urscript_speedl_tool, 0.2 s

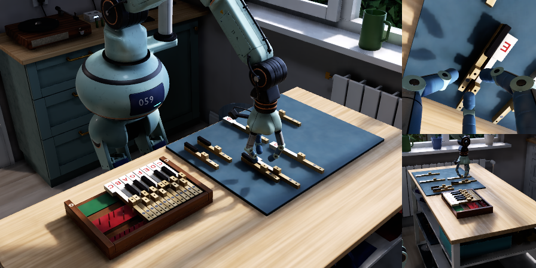R 164 757 1128, -1 100 1, 78 0 63, 34, tips 0 -25 147, 21 13 146, -22 13 147. Base. Camera 837, -1 52 85, 100 1 0

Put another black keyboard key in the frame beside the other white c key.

speedl(in_tool([-0.002, 0.000, 0.052, 0.00, 0.00, 0.00]), a=5)
rq_move(193)
set_thumb([0.000, 0.000, 0.000])
set_index([0.000, 0.000, 0.000])
set_middle([0.000, 0.000, 0.000])
set_base([0.000, 0.000, 0.00])
